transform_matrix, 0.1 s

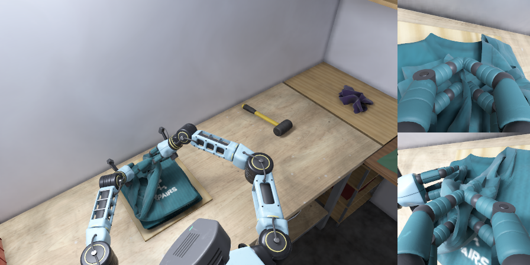R 678 -142 1063, 43 55 -71, 25 -83 -49, 0, tips 19 -4 131, 19 5 132, -19 9 130, -19 -8 130. L 741 -48 982, 56 -51 -65, -17 -84 51, 0, tips 18 4 131, 19 -5 133, -19 -8 130, -19 8 130. Base. Camera -152 128 2049, 61 -37 -71, -56 -83 -5
right matrix: 0.866 0.248 0.435 0.678 -0.037 -0.834 0.550 -0.142 0.499 -0.492 -0.713 1.063; gripper: 0.000; thumb: 0.019 -0.004 0.131; index: 0.019 0.005 0.132; middle: -0.019 0.009 0.130; ring: -0.019 -0.008 0.130
left matrix: 0.808 -0.172 0.564 0.741 0.176 -0.843 -0.509 -0.048 0.562 0.510 -0.651 0.982; gripper: 0.000; thumb: 0.018 0.004 0.131; index: 0.019 -0.005 0.133; middle: -0.019 -0.008 0.130; ring: -0.019 0.008 0.130
base: 0.000 0.000 0.000

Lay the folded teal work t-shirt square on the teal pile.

right matrix: 0.866 0.248 0.433 0.664 -0.037 -0.834 0.551 -0.153 0.498 -0.493 -0.713 1.067; thumb: 0.019 0.019 0.115; index: 0.019 -0.031 0.104; middle: -0.019 -0.022 0.108; ring: -0.019 0.024 0.108
left matrix: 0.789 -0.188 0.585 0.742 0.188 -0.832 -0.522 -0.053 0.585 0.521 -0.621 0.974; thumb: 0.018 -0.020 0.116; index: 0.019 0.033 0.105; middle: -0.019 0.024 0.109; ring: -0.019 -0.024 0.109
